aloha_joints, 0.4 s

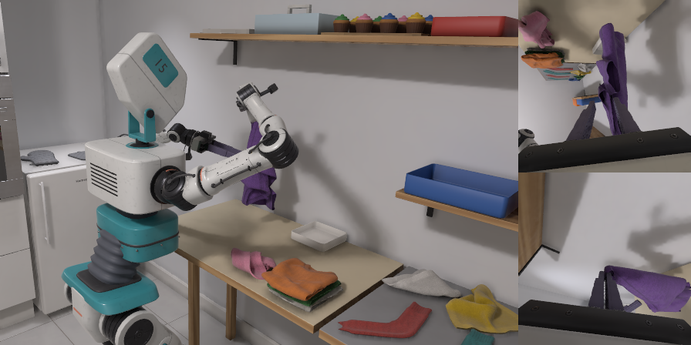R joints 140 53 -97 114 -86 43 106, 502 -71 1290, 74 61 -30, 2 -45 -89, 4. L joints 78 50 -63 128 69 -37 25, 467 -20 1112, 47 -85 -25, 87 49 0, 43. Torso joints 288. Base. Camera -644 -1196 1514, 70 66 -28, 70 -72 4
[1.359, 0.881, -1.092, 2.230, 1.210, -0.639, 0.434, 0.34, 2.436, 0.933, -1.688, 1.991, -1.503, 0.750, 1.858, 0.03, 0.288, 0.000, 0.000, 0.000]

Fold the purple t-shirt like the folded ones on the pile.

[1.356, 0.855, -1.098, 2.214, 1.188, -0.642, 0.442, 0.34, 2.436, 0.934, -1.688, 1.992, -1.504, 0.749, 1.857, 0.03, 0.288, 0.000, 0.000, 0.000]
